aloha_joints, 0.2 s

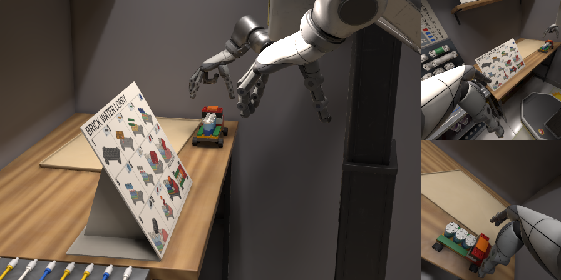R joints -25 65 -21 133 14 -46 47, 385 -390 143, 0 0 -100, 99 15 0, 104, tips 9 -10 133, 26 112 135, 6 112 136, -11 43 71. L joints -56 20 83 135 117 -103 -27, 30 500 345, -7 -33 -94, -98 19 0, 104, tips 9 10 133, 25 -112 135, 6 -113 135, -11 -113 131. Torso joints 874. Base. Camera -87 1430 578, 24 -92 -30, -97 -26 2
[-0.983, 0.344, 1.451, 2.365, 2.044, -1.806, -0.469, 1.00, 0.009, 0.010, 0.133, 0.025, -0.112, 0.135, 0.006, -0.113, 0.135, -0.011, -0.113, 0.131, -0.438, 1.132, -0.368, 2.323, 0.238, -0.805, 0.816, 1.00, 0.009, -0.010, 0.133, 0.026, 0.112, 0.135, 0.006, 0.112, 0.136, -0.011, 0.043, 0.071, 0.874, 0.000, 0.000, 0.000]

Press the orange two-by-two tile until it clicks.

[-0.984, 0.344, 1.452, 2.364, 2.044, -1.806, -0.469, 1.00, 0.009, 0.010, 0.133, 0.025, -0.112, 0.135, 0.006, -0.113, 0.135, -0.011, -0.113, 0.131, -0.497, 1.160, -0.329, 2.436, 0.221, -0.868, 0.852, 1.00, 0.009, -0.010, 0.133, 0.026, 0.112, 0.135, 0.007, 0.112, 0.135, -0.011, 0.043, 0.071, 0.873, 0.000, 0.000, 0.000]
